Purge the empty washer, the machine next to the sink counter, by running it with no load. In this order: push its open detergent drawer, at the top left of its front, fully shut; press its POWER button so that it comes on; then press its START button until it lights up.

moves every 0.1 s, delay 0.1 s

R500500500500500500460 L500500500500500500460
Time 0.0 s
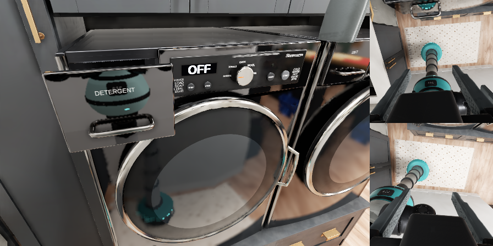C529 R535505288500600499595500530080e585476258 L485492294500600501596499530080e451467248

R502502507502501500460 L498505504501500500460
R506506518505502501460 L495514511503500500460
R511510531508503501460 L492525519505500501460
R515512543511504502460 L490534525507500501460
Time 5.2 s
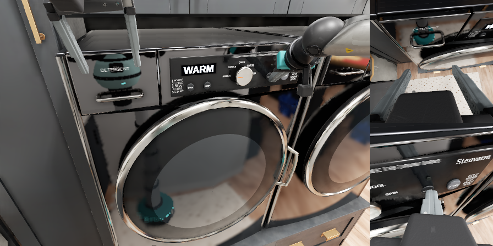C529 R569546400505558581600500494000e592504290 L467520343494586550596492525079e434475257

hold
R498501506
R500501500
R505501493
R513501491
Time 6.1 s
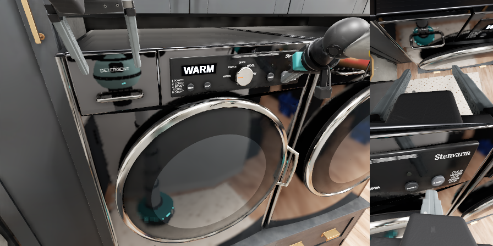C529 R578546398504558582600500495000e597508285 L468521343494586550596492525079e434475257

R509499515
R503499513
R499500510
R499500507
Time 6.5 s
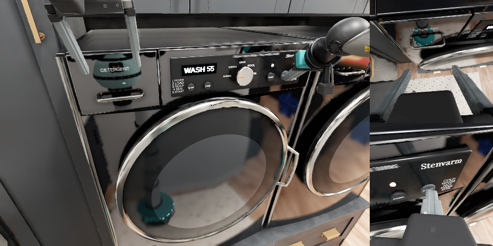C529 R582546403504558581600500495000e595508289 L467521343494586550596492525079e435475257

hold
R499500506
hold
hold
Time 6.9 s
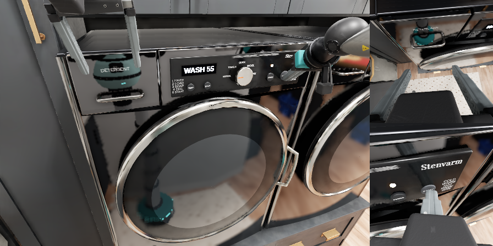C529 R582546404504558581600500495000e594508290 L467521343494586550596492525079e434475257

R501497499
R504495491501500500540
R508491480501500500540
R510490471501500500540
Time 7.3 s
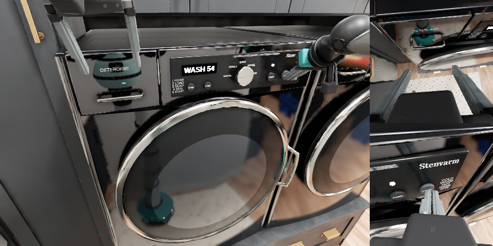C529 R583545400504558581600500495006e596508286 L467521343494586550596492525079e435475256

R510490468500500500540
R510491470500500500540
R510491471500501500540
R510492471499501500540
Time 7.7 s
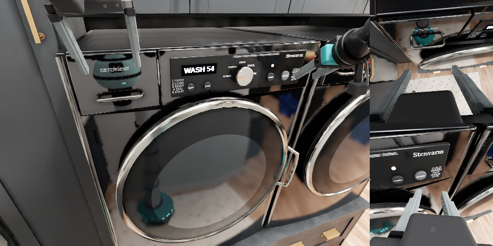C529 R587540387504557582600500495042e606516276 L467521343494586550596492525079e434475257

R508493476499500500534
R505496483
R503499492
hold
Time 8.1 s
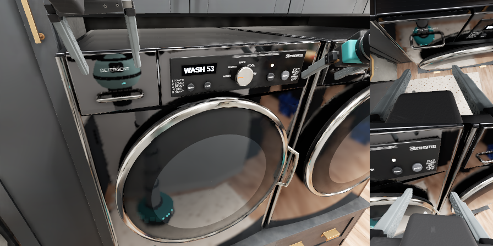C529 R589537378504557582600500495078e610531273 L467521343494586550596492525079e434475257

hold
R500500499
hold
hold
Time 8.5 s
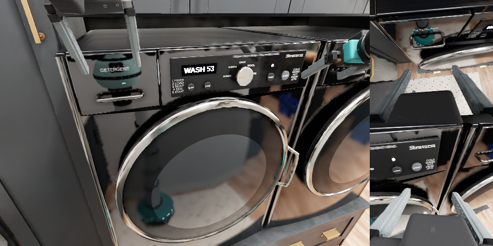C529 R590537378504557582600500495080e610532273 L467521343494586550596492525079e434475257

hold
hold
hold
hold
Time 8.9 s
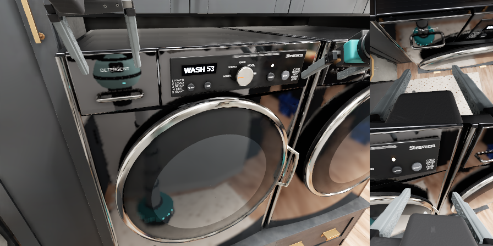C529 R590537378504558582600500495080e610532273 L467521343494586550596492525079e434475257

hold
hold
hold
hold
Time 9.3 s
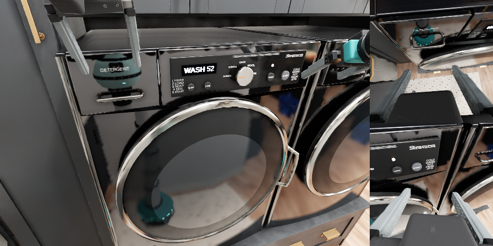C529 R590537378504558582600500495080e610532273 L467521343494586550596492525079e434475257

hold
hold
hold
hold
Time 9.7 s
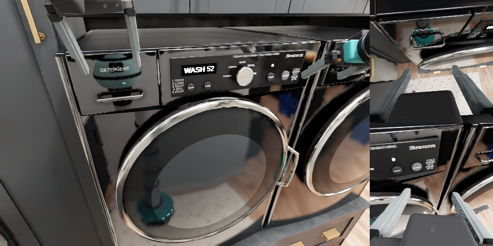C529 R590537378504558582600500495080e610532273 L467521343494586550596492525079e434475257

hold
hold
hold
hold
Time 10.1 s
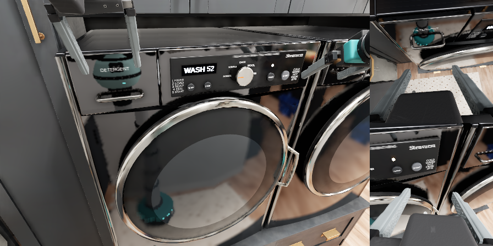C529 R590537378504558582600500495080e610532273 L467521343494586550596492525079e434475257

done
